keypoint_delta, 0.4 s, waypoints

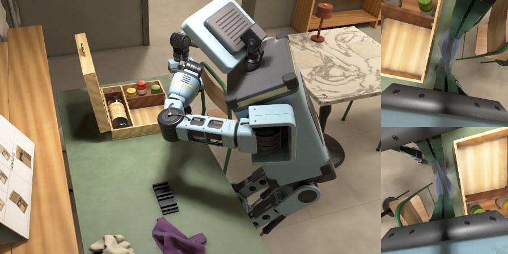R -5 1045 1626, 5 99 -14, -95 0 -30, 2. L 19 1067 1543, -11 93 36, 95 0 30, 3. Base. Camera 1192, 2 62 78, 100 -3 0

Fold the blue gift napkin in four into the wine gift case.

R467526490505500501496500498 L470523490505499502497499499 B500500500
